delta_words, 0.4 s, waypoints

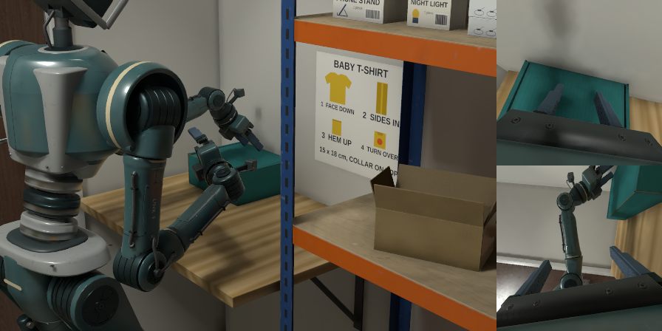R -123 547 1763, -35 -8 93, 27 95 18, 110. L 2 627 2100, 53 75 40, 61 0 -79, 59. Base. Camera 754, 0 31 95, 100 1 0

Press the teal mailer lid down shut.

R right 0 L right 3 down 17 away 3 tipaway 0 B500500500
